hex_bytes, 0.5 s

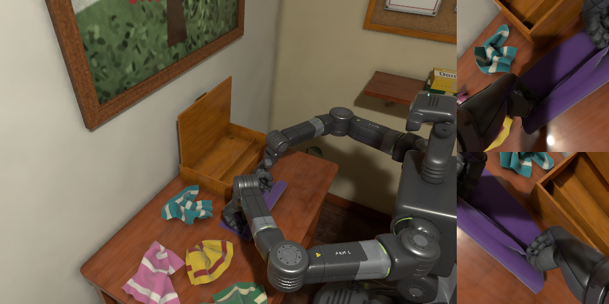R 159 954 967, 37 91 -20, -86 42 30, 0, tips 15 40 123, 22 53 125, 4 52 125, -12 47 122, -27 49 109. L 59 955 794, 36 92 -19, 72 -40 -57, 0, tips 12 -50 120, 21 -45 124, 1 -53 126, -12 -47 122, -28 -49 110. Camera 982, 0 62 78, 100 0 0

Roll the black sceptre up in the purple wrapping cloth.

8008067FD800800800D507E46A287080992583D8018D582D7F88B68017FE8B3802800800800800800800D537CBA6090081764E88F8026D38527F97527FE7FE75A7FF
